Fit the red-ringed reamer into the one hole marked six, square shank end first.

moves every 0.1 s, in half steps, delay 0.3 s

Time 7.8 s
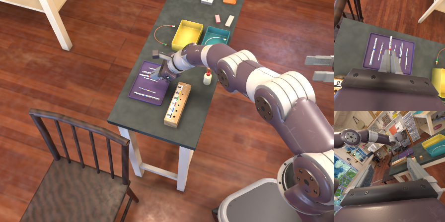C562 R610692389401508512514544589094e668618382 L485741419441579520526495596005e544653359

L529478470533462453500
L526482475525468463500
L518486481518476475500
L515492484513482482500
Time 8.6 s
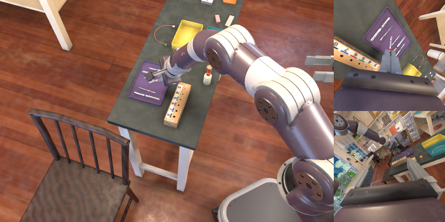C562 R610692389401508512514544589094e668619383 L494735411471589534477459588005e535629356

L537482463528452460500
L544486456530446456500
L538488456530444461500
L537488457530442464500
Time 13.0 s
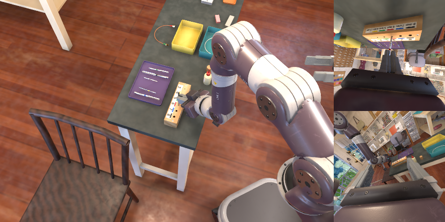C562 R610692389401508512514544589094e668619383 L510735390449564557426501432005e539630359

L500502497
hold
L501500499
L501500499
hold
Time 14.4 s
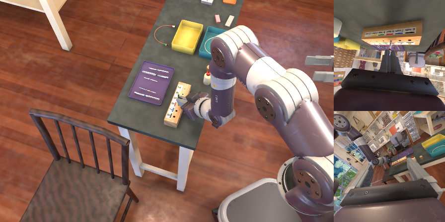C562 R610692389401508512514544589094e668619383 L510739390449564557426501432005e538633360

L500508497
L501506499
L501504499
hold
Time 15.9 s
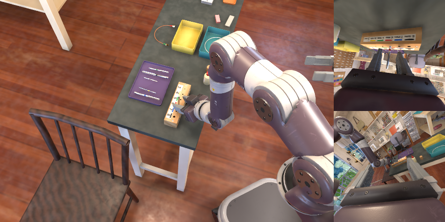C562 R610692389401508512514544589094e668619383 L510743390449564557426501432040e538638360

L519462479
L525450471
L527446467
L525448468
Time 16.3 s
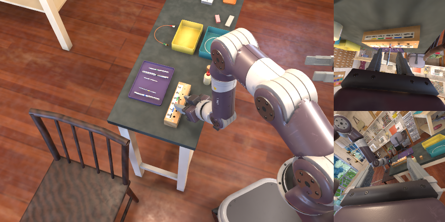C562 R610692389401508512514544589094e668619383 L512740388449564557426501432040e539636360

L521456475
L513470482
L507486490
hold
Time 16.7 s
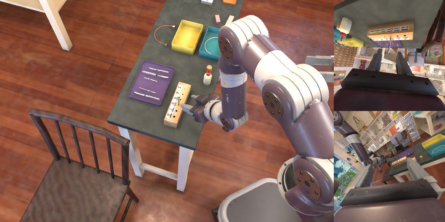C562 R610692389401508512514544589094e668619383 L518729382449564557426501433040e541626359

hold
L499498499
hold
L500498497
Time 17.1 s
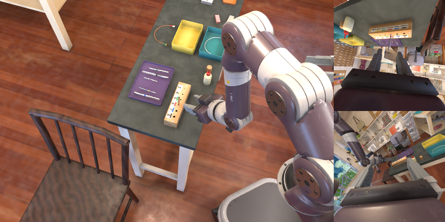C562 R610692389401508512514544589094e668619383 L519726380449564557426501432040e543622359

hold
hold
hold
hold
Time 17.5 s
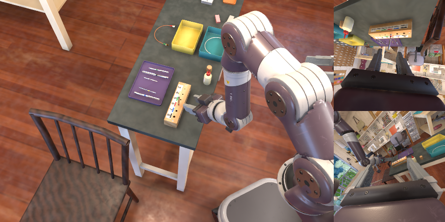C562 R610692389401508512514544589094e668619383 L519726380449564557426501432040e543622359

hold
hold
hold
hold
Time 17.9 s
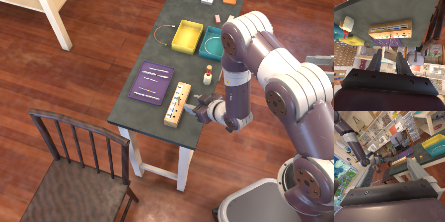C562 R610692389401508512514544589094e668619383 L519726380449564557426501432040e543622359

done
